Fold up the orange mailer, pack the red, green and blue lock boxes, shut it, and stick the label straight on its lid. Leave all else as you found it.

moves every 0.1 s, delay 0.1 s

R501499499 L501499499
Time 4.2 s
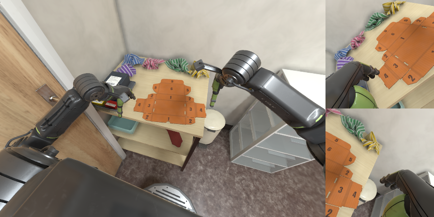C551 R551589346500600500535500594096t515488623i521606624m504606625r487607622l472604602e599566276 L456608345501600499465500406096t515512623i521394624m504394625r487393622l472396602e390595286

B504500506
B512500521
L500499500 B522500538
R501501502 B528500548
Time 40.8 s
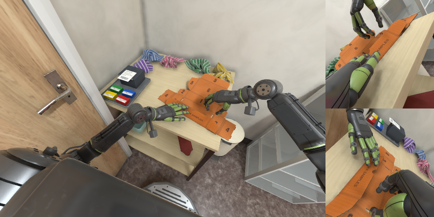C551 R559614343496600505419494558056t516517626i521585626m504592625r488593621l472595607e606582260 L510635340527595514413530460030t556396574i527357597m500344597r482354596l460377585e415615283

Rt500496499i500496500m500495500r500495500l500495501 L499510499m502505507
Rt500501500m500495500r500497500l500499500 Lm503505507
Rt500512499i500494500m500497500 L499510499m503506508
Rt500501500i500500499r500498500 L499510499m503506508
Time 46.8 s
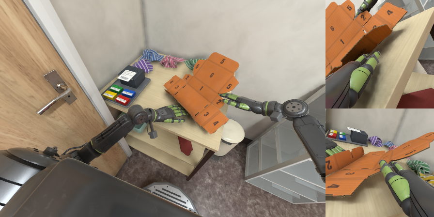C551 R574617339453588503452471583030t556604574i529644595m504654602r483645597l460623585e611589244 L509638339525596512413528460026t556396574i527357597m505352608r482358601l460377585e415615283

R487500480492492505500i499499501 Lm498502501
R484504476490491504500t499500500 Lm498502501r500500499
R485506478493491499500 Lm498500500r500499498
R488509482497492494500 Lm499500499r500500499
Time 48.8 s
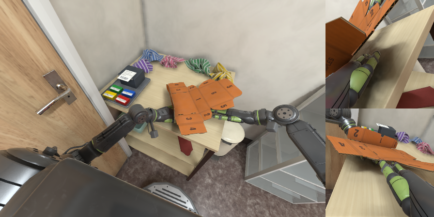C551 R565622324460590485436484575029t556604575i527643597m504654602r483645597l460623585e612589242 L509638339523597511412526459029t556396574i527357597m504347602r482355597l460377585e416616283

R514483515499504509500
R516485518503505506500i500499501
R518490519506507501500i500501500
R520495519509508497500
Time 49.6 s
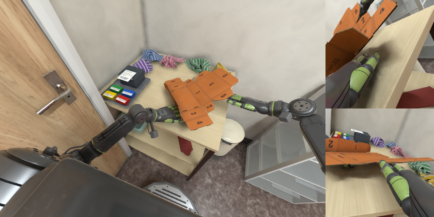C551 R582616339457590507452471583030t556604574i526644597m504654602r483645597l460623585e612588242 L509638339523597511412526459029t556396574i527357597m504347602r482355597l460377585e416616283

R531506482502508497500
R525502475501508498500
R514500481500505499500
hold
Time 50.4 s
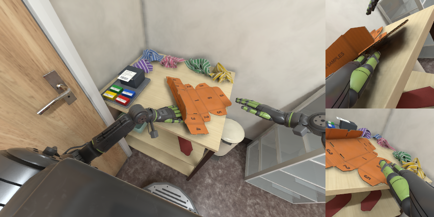C551 R594619331462591514461471587030t556604574i526644597m504654602r483645597l460623585e617586230 L509639339523597511412526459029t556396574i527357597m505347602r482355597l460377585e416616283

R499498498
hold
Lm499500500
R499499499
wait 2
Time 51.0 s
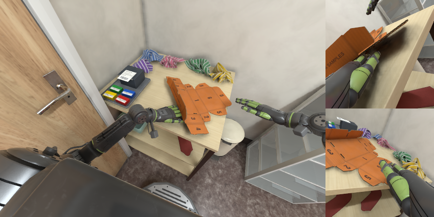C551 R594619331462591514461471587030t556604574i526644597m504654602r483645597l460623585e617586230 L509639339523597511412526459029t556396574i527357597m504347602r482355597l460377585e416616283

Rt503498501i500498502m500499502
Rt516485509i496490510m500481515r500491508l500498502
Rt522458527i492479519m500428522r502451523l502481514
Rt504429542i491471521m501399488r506409504l511439515
Rt464412541i493472516m502419458r507412464l518422484 Lm501500500
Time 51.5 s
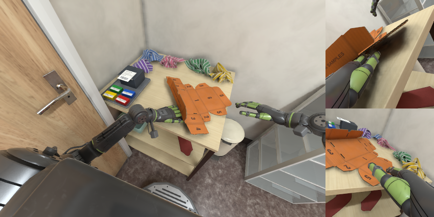C551 R594619331462591514461471587022t576564601i519623615m505579622r486590619l464596602e617586230 L509639339523597511412526459029t556396574i527357597m504347602r482355597l460377585e416616283

Rt441425523m501464457r504450448l514443461
Rt452455505m501493480l511479465
Rt476479497m501498493r501499488l504499485
Rt491492498m500500495r500500496l502500493
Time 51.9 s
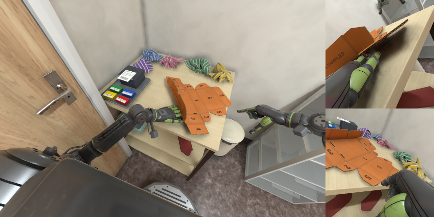C551 R594619331462591514461471587067t518491624i515602625m506543578r490540568l478539564e617586230 L509639339523597511412526459029t556396574i527357597m505347602r482355597l460377585e416616283

Rm500500496l501500496
Rl500500498
hold
hold
hold
hold
Lm499500500
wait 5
Lm500500501
hold
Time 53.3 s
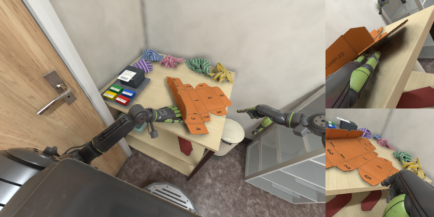C551 R594619331462591514461471587070t515487623i515602625m506543574r490540566l478539560e617586230 L509639339523597511412526459029t556396574i527357597m504347602r482355597l460377585e416616283

hold
Lm500499498
Lm501500500
Lm501500500
Lm501499499
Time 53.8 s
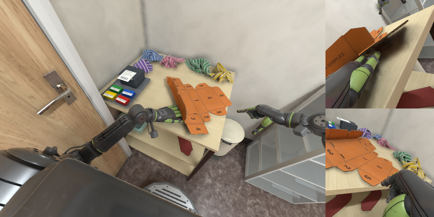C551 R594619331462591514461471587070t515487623i515602625m506543574r490540566l478539560e617586230 L509639339523597511412526459029t556396574i527357597m504347603r482355597l460377585e416616283

Lm500500499
Lm500499498
hold
Lm500501500
Lm500501501
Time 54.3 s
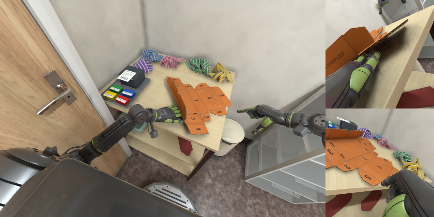C551 R594619331462591514461471587070t515487623i515602625m506543574r490540566l478539560e617586230 L509639339523597511412526459029t556396574i527357597m505346601r482355597l460377585e416616283

hold
Lm500501502
Lm500501501
Lm500500501
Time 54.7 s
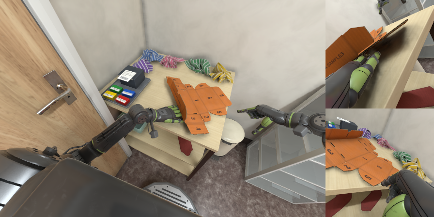C551 R594619331462591514461471587070t515487623i515602625m506543574r490540566l478539560e617586230 L509639339523597511412526459029t556396574i527357597m505347602r482355597l460377585e416616283

hold
hold
Lm500499498
Lm500500499
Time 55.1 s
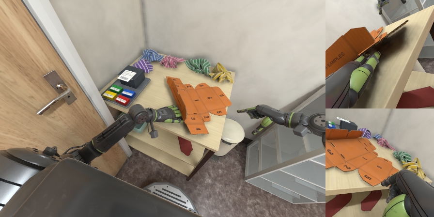C551 R594619331462591514461471587070t515487623i515602625m506543574r490540566l478539560e617586230 L509639339523597511412526459029t556396574i527357597m505346602r482355597l460377585e416616283

Lm500501500
Lm500499498
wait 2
Lm500498497
Lm500498496
Lm499498496
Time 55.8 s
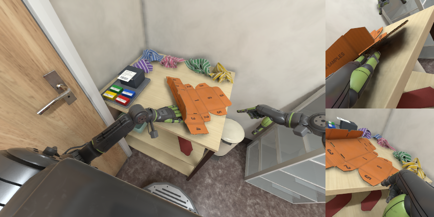C551 R594619331462591514461471587070t515487623i515602625m506543574r490540566l478539560e617586230 L509639339524597511413526459029t556396574i527357597m504347603r482355597l460377585e416616283

Lm499498496
Lm500498495
Lm500497494
hold
Lm500500501
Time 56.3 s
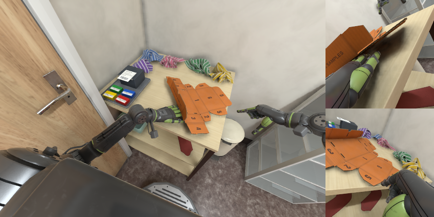C551 R594619331462591514461471587070t515487623i515602625m506543574r490540566l478539560e617586230 L509639339523597511412526459030t556396574i527357597m504345598r482355597l460377585e416616283

Lm500502504
hold
hold
hold
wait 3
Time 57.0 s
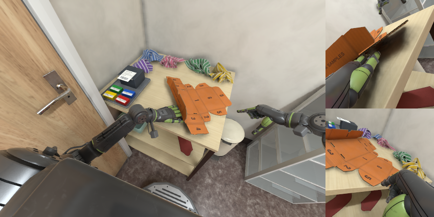C551 R594619331462591514461471587070t515487623i515602625m506543574r490540566l478539560e617586230 L509639339523597511412526459029t556396574i527357597m504347602r482355597l460377585e416616283

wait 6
Lm501500501
hold
hold
Lm500501500
Lm499503503
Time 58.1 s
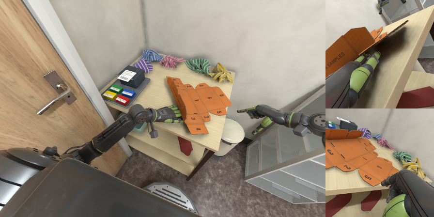C551 R594619331462591514461471587070t515487623i515602625m506543574r490540566l478539560e617586230 L509639339523597511412526459029t556396574i527357597m505346602r482355597l460377585e416616283

Lm499501501
Lm499500499
hold
hold
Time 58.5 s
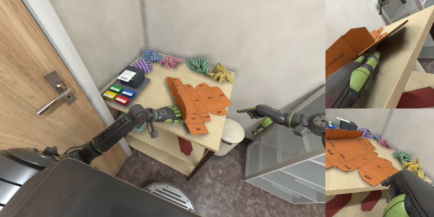C551 R594619331462591514461471587070t515487623i515602625m506543574r490540566l478539560e617586230 L509639339523597511412526459029t556396574i527357597m504347602r482355597l460377585e416616283

Lm500499499
hold
hold
Lm500500501
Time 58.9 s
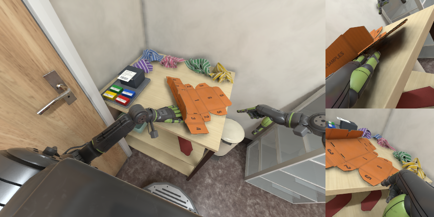C551 R594619331462591514461471587070t515487623i515602625m506543574r490540566l478539560e617586230 L509639339523597511412526459029t556396574i527357597m504346601r482355597l460377585e416616283

hold
hold
hold
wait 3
R498497499 L498499499
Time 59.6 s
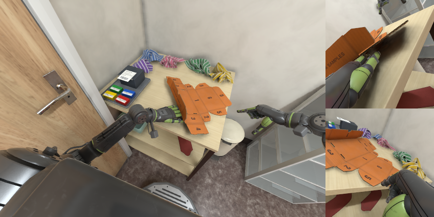C551 R594619331462591514461471587070t515487623i515602625m506543574r490540566l478539560e617586230 L509639339523597511412526459029t556396574i527357597m504346602r482355597l460377585e416616283

R493486501 L495499495
R485476504 L490499490
R473473510500502498500 L485499484
R462476516498503495500 L482498481
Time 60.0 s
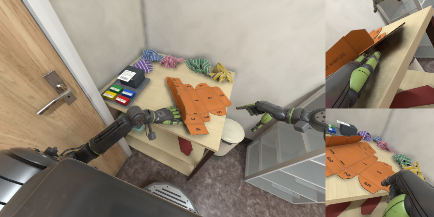C551 R588611333463592514462471588070t515487623i515601625m506543574r490540566l478539560e617584232 L505639335523597511412526459029t556396574i527357597m504346602r482355597l460377585e411615279

R454485521496505492500 L481498481
R451495524494507490500 L482498480
R449500526494508489500 L482497480
R451501526495508489500 L483496480
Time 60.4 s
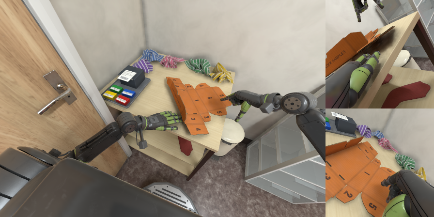C551 R568608344477597509467484593070t515487623i515601625m506543574r490540566l478539560e613582248 L498638326524597511413526459029t556396574i527357597m504346602r482355597l460377585e402611272

R451503527496508490500 L483495480
R451504527496507490500 L484493479
R451506526496506491500 L488488480
R454507525496506492500 L491485482
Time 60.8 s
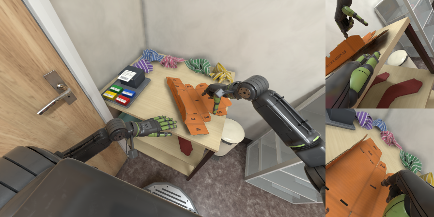C551 R548610356492600503475495597070t515487623i515601625m506543574r490540566l478539560e598582269 L491635318524596511413526459029t556396574i527357597m504346602r482355597l460377585e394606265

R463507520497505493500 L495486485e494496492
R474504514498503495500 L498488489e497498496
R488502506 Le499499499
L501497498
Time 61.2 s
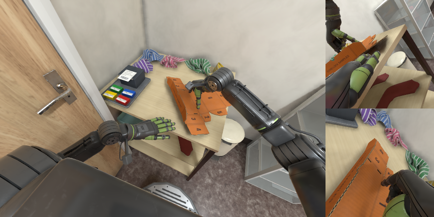C551 R536613363500600499480501598070t515487623i515601625m506543574r490540566l478539560e587580279 L489630314524596511413526459029t556396574i527357597m504346602r482355597l460377585e392604263

hold
hold
R500499499 L500499499
hold
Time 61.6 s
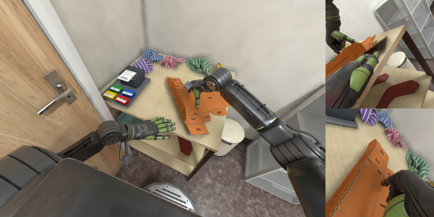C551 R536613363500600500480500598070t515487623i515601625m506543574r490540566l478539560e586580279 L489630314524597511413526459029t556396574i527357597m504346602r482355597l460377585e392604263

L500498498
L500498497
hold
hold
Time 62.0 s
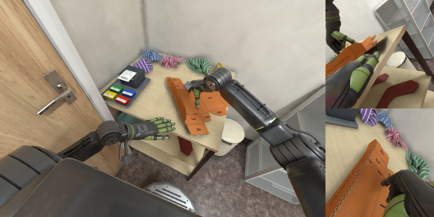C551 R536613363500600500480500598070t515487623i515601625m506543574r490540566l478539560e586580279 L489630313524597511413526458029t556396574i527357597m504346602r482355597l460377585e392604263

L500498499
hold
hold
Rt500499500i500506498m500500501
Rt500493497i502513495m499506515r500501505l501500502
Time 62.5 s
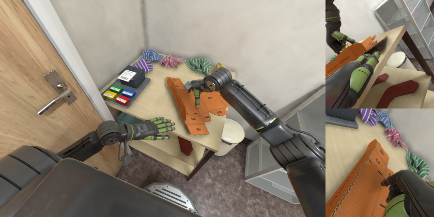C551 R536613363500600500480500598071t515487623i515603625m506543575r490540566l478539560e586580279 L489629313524597511413526458029t556396574i527357597m504346602r482355597l460377585e392604263

Rt499485492i503519490m498531536r498512532l501500517
Rt500481488i505521486m498560537r496549548l496524541
Rt502484487i504514489m499571518r497580533l490564536
Ri503510490m500557497r499575505l487582504
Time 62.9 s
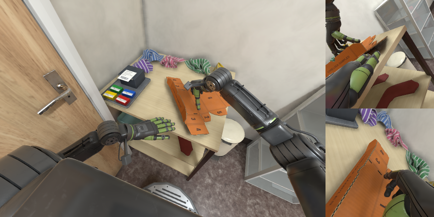C551 R536613363500600500480500598096t515468611i520625613m504600617r486586616l474564603e586580279 L489629313524597511413526458029t556396574i527357597m504346602r482355597l460377585e392604263

Rt500496495m500528492r502542490l493558484
Rm500512495r501516492l500522485
Rl503507492
R500503499l502504495
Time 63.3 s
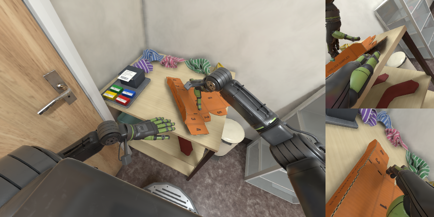C551 R536613363500600500480500598096t515464606i521630607m504630609r487630605l469622587e586580279 L489629313524597511413526458029t556396574i527357597m504346602r482355597l460377585e392604263

R501510499r500501499
R501518498
R501523498e500508496
R500522499
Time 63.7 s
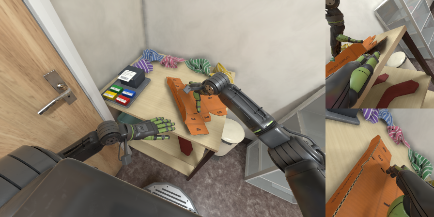C551 R536620363500600500480500598096t515464606i521630607m504631608r487631604l469625583e586583278 L489629313524597511413526458029t556396574i527357597m504346602r482355597l460377585e392604263

R501517499
R500512499
R500511499
R500511499
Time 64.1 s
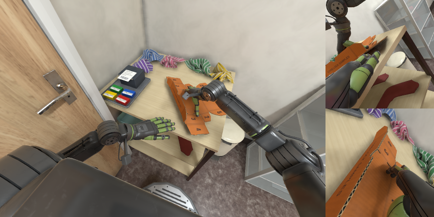C551 R536627363500600500480500598096t515464606i521630607m504631608r487631604l469625583e585586277 L489629313524597511413526458029t556396574i527357597m504346602r482355597l460377585e392604263

R501511498
R501508498
R501506498
R502505498499498500500m500498501
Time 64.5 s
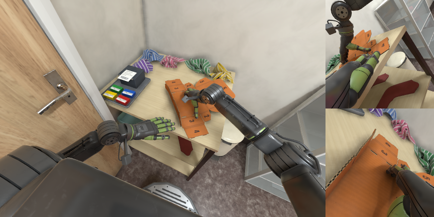C551 R536630363500600501480499598096t515463606i521630607m504632607r487631604l469625583e585587276 L489629314524597511413526459029t556396574i527357597m504346602r482355597l460377585e392604263

R505504497499494500500
R508504495498490500500m501498502 L501500500
R510504494498487500500
R511504493499485500500t498501500m502496503
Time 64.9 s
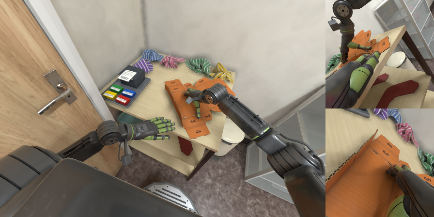C551 R538630362499600501467499595096t517463606i521631607m503634606r487631604l469625583e588586275 L489629313524597511413526459029t556396574i527357597m504346602r482355597l460377585e392604263

R510504492499484500500t497501500i500499500
R510504492499484499500m502494504
R510503493499484500500t497501501m502493504
R510503493499485500500
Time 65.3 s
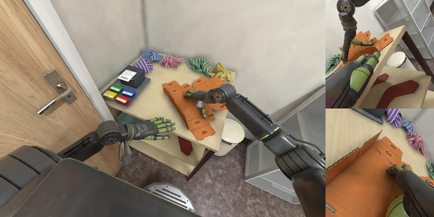C551 R541630360499600501447499585096t515463605i521630607m503633607r487631604l469625583e591585273 L489629314524597511413526459029t556396574i527357597m504346602r482355597l460377585e392604263

R510504493499484500500m502492504
R509504493498484499500t498501501m502493504 L503498500500500501500
R509504493498484499500m502493504 L508497501499499503500
R508504493499484500500t498501501m503493504 L513495502498497504500
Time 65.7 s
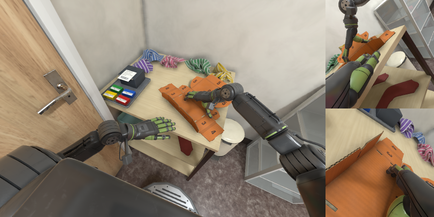C551 R545630358500600501429499571096t515463606i521630607m503632607r487631604l469625583e593584273 L490629314522597510413524458029t556396574i527357597m504346602r482355597l460377585e394606265

R508504492499484500500m503492504 L517493503497496505500
R508504492498484499500 L519493503497495506500
R508505492498484499500t499501501 L519493503497495506500
R506505493499485499500m502494504 L516493503497496505500
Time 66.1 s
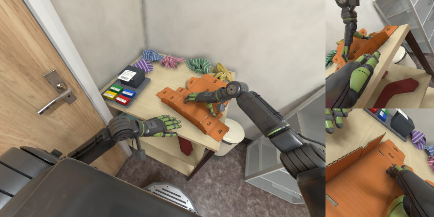C551 R547629356499600501416498553096t515464606i521630607m504630608r487631604l469625583e592583274 L498626315513599507414515451029t556396574i527357597m504346602r482355597l460377585e408614273

R505505494499487499500 L513495502498497504500
R504505495498492499500t498501501 L508497501
R503505496498496499500
R502505496m502495503
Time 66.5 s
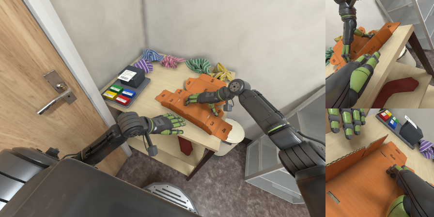C551 R548629355498600501410498544096t516464606i521630607m504629608r487631604l469625583e592582275 L501625316509599506415511448029t556396574i527357597m504346602r482355597l460377585e414617277

Rt497501501
Rm502496503
R501501498m502496503
R500494501e500491505
R499492501499501498500e501492504
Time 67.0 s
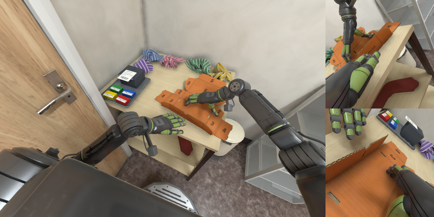C551 R548629355499600500410499543096t514464607i521630607m505629609r487631604l469625583e592581275 L501625316509599506415511448029t556396574i527357597m504346602r482355597l460377585e414617277

R499494500500505499500t500500499m500500499e503497499
R497496498500509500500t502499499m499504497
R496497497500513500500m498504497
R495497497500515500500
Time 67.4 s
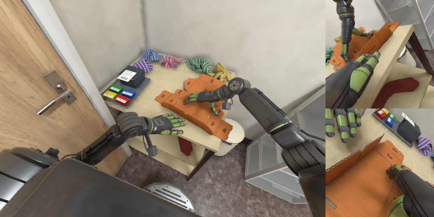C551 R547627355500600500415500552096t514464606i521630607m505628609r487631604l469625583e594581273 L501625315509599506415511449029t556396574i527357597m504346602r482355597l460377585e414617276

R495497498500515500500
R495497498500512500500m500501500
R497498498500509500500
R498502499500506500500
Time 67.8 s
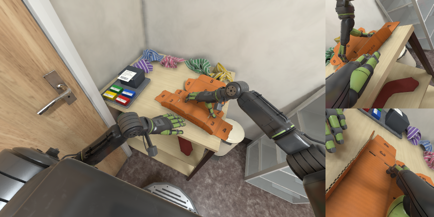C551 R545627354500600500427500568096t515464606i521630607m504630608r487631604l469625583e596582271 L501625316509599506415511449029t556396574i527357597m504346602r482355597l460377585e414617276

R499507499
R500509499
R500509499
R500507499
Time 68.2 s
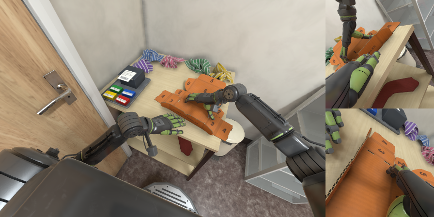C551 R545629354500600500430500571096t515464606i521630607m504631608r487631604l469625583e595584271 L501625316509599506415511449029t556396574i527357597m504346602r482355597l460377585e414617276

hold
R501505499499498499500m500499501
R502505499499496499500
R503505498499494499500
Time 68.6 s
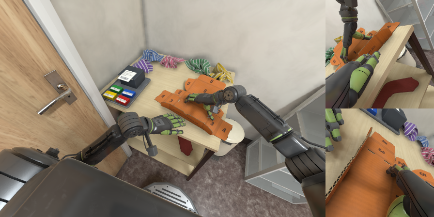C551 R545630355499600501428499570096t517463606i521630607m504631607r487631604l469625583e595584271 L501625316509599506415511449029t556396574i527357597m504346602r482355597l460377585e414617277

R505505498498491499500m501498502
R506505498498489499500t496501500
R505505498499489500500
R505504497499489499500t496501501m503495504
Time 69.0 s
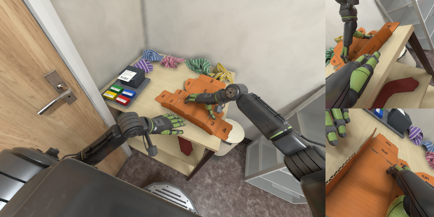C551 R546630355499600501421499561096t516463605i521630607m502633606r487631604l469625583e594583272 L501625316509599506415511449029t556396574i527357597m504346602r482355597l460377585e414617277

R505504497499489499500
R504504497499490499500m503494504
R503504497499492499500m503493504
R503507497499494499500t496501501m503493504
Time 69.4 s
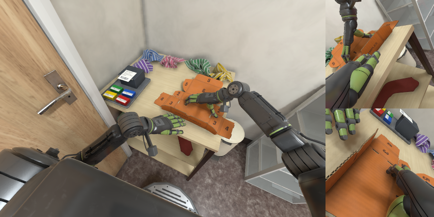C551 R548630355499600501414499550096t516463606i521630607m503633607r487631604l469625583e593582274 L501625316509599506415511449029t556396574i527357597m504346602r482355597l460377585e414617277

R503512498m503492504
R502513497
R502513497t495502501m503491505
Rt495502502
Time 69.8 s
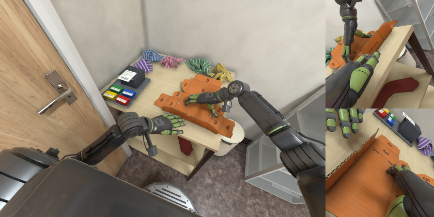C551 R548630355499600501412498548096t516463605i521630607m503633606r487631604l469625583e592583275 L501625316509599506415511449029t556396574i527357597m504346602r482355597l460377585e414617277

Rt494502502m503490506
hold
R503514497t494503502m503490506 L500499506500501500500
R503516497m503489507 L498499514500503500500
R503517497t494503503i500500501 L497500519500504499500
